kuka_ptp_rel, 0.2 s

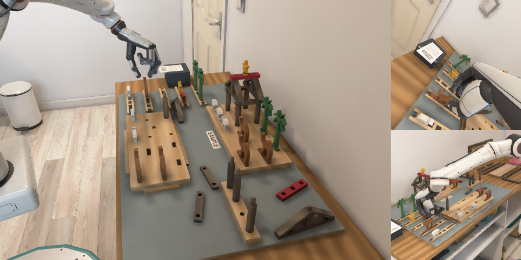R joints -41 39 74 -61 71 53, 667 367 132, -6 -17 -98, 96 -28 -1, 27, tips 21 42 177, 33 91 178, 9 91 178, -14 57 94, -30 55 85. Torso joints 501. Base. Camera 280 -807 630, 40 74 -54, 88 -48 -1

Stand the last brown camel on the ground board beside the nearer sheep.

PTP_REL {A1 -0.06, A2 0.36, A3 -0.25, A4 -0.02, A5 -0.05, A6 0.15}
GRIP(27.6)
